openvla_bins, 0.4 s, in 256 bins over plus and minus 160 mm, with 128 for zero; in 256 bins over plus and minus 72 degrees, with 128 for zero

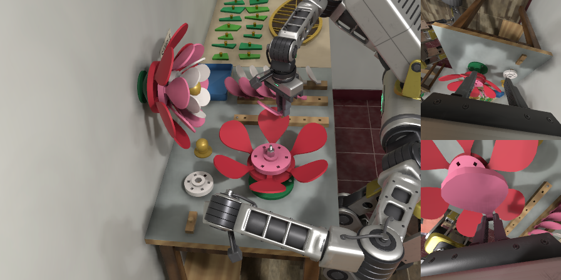R 214 -88 1322, 12 71 70, -57 -52 63, 12. L 59 179 1069, 17 20 97, -98 -4 18, 60. Base. Camera 1086, -10 -72 -69

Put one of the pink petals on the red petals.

85 171 71 125 113 113 22 128 129 127 128 128 128 139 128 128 128
